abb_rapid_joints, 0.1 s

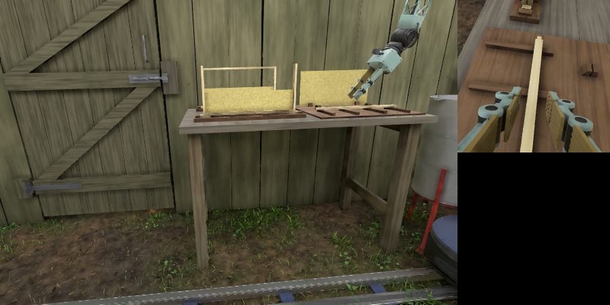R joints 74 30 137 105 35 19, 382 -548 899, 62 -16 -77, -24 -97 1, 40. Torso joints 40. Base. Camera 1434 490 1007, -31 -90 -30, -94 33 -3
MoveAbsJ [74.0,30.1,137.0,104.8,34.9,19.1], vmax, fine, tool0;
g_MoveTo 40.0;
Set_torso [39.7];
Set_base [0.0,0.0,0.0];

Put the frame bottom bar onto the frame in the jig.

MoveAbsJ [75.2,33.3,138.3,109.6,36.4,11.8], vmax, fine, tool0;
g_MoveTo 37.2;
Set_base [0.1,0.1,0.0];
